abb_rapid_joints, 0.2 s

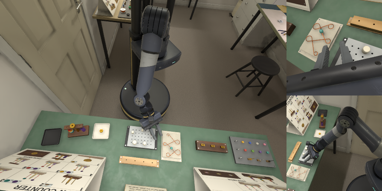R joints 43 59 88 99 33 45, 561 -303 68, 76 4 -65, 5 -100 0, 27. Torso joints 546. Camera 680 -506 802, -43 30 -85, 50 86 6
MoveAbsJ [43.2,59.3,88.0,99.4,33.5,44.6], vmax, fine, tool0;
g_MoveTo 27.5;
Set_torso [546.3];

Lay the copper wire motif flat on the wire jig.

MoveAbsJ [39.4,62.1,81.4,91.5,34.6,51.6], vmax, fine, tool0;
